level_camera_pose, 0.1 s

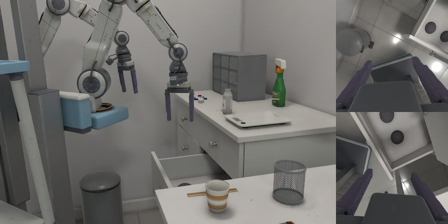R 36 304 1107, 1 100 -2, 94 -2 -33, 77. L -191 249 1437, 10 99 3, 71 -5 -71, 80. Camera 692, -1 24 97, 100 3 0
R509576527501600498594498467077 L452562609510599503571495429080

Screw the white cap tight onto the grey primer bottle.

R512574538503600496599496487077 L456564607519598506558494419080
